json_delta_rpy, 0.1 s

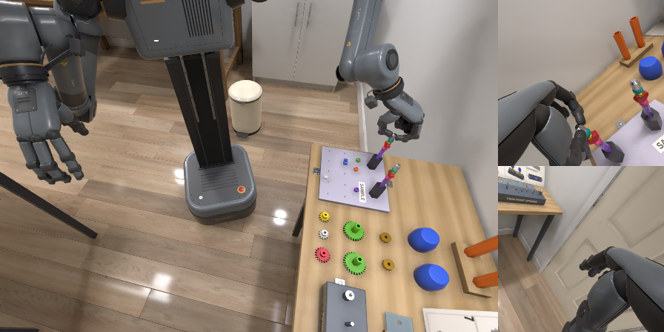R 458 -244 278, 0 0 -100, 100 0 0, 96, tips 17 -13 122, 29 106 123, 6 107 125, -18 107 121. L 477 516 150, 6 6 -100, -53 -84 -8, 1, tips 17 -33 107, 25 -55 109, 6 -45 63, -14 -42 57. Base. Camera 826 41 639, -57 11 -81, 21 98 -2

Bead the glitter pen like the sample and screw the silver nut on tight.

{"left": {"position": {"x": 0.7, "y": -0.6, "z": 0.5}, "rotation": {"roll": -0.1, "pitch": 0.1, "yaw": -10.8}, "grip": 0.00}}
